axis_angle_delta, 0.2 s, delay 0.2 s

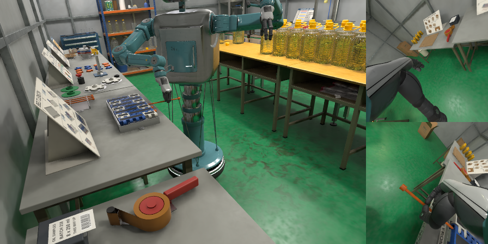R 447 18 884, -9 -16 -98, 74 65 -17, 0, tips 18 36 106, 19 53 108, 6 43 68. L 304 500 1189, 0 0 -100, -97 -25 0, 96, tips 15 26 116, 21 -120 116, 4 -119 117. Base. Camera 1589 582 1365, -83 -35 -43, -35 93 -8

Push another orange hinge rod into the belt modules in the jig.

right position: 0.3 -0.2 0.0; thumb: 0.0 0.1 -0.1; index: 0.0 -0.1 -0.1; middle: 0.0 0.0 0.1
left position: 0.0 0.0 0.0; rotation: 0.03 -0.23 -0.97 0.1; thumb: 0.0 0.0 0.0; index: 0.0 0.0 0.0; middle: 0.0 0.0 0.0
